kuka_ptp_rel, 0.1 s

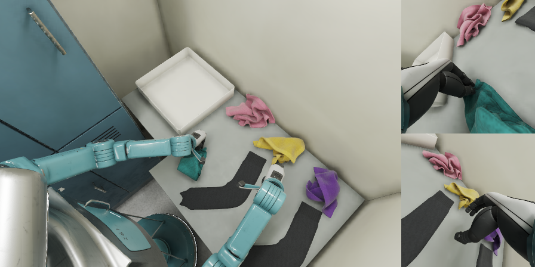R joints 27 12 3 102 12 -86 0, 541 -298 903, 0 0 -100, 100 0 0, 60, tips 15 9 124, 21 84 125, 4 84 125. L joints 47 3 -58 75 6 -81 65, 534 14 816, -7 -1 -100, -98 -17 7, 0, tips 14 -40 125, 21 -50 126, 4 -50 125. Torso joints 334. Base. Camera 266 -257 1744, 31 30 -90, 57 -82 -7

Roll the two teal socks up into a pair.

R: PTP_REL {A1 -0.03, A2 0.00, A3 0.01, A4 0.06, A5 0.01, A6 -0.02, A7 0.01}
R: GRIP(59.5)
L: PTP_REL {A1 -0.14, A2 0.20, A3 -0.12, A4 0.64, A5 -0.35, A6 -0.24, A7 0.21}
L: GRIP(0.1)
